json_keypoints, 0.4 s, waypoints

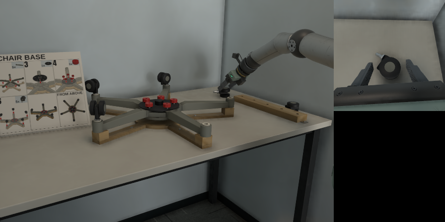R 734 -520 52, 68 -18 -71, -26 -97 0, 74. Camera 75 974 427, 54 -79 -30, -82 -57 1
{"arm": {"points": [652.1, -498.3, 137.3, 746.1, -474.0, 52.5, 722.0, -565.2, 52.1]}}

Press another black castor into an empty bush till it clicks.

{"arm": {"points": [652.8, -498.2, 132.4, 747.1, -474.4, 47.7, 723.2, -565.7, 48.1]}}
